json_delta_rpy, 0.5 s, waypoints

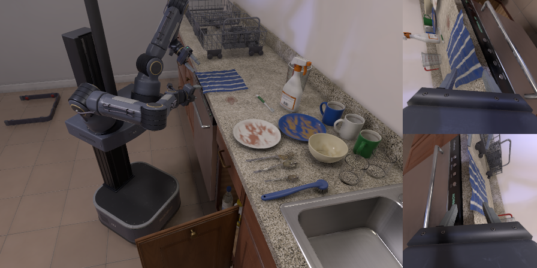R 274 319 804, 3 96 -29, 29 27 92, 60. L 130 529 838, 84 -4 -54, -54 -1 -84, 60. Camera 990 -775 1555, -41 66 -62, 85 53 0

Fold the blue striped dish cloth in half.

{"right": {"position": {"x": 0.0, "y": 0.1, "z": 0.0}}, "left": {"position": {"x": -35.2, "y": -12.9, "z": -26.5}, "rotation": {"roll": -8.9, "pitch": -13.9, "yaw": 13.0}}}
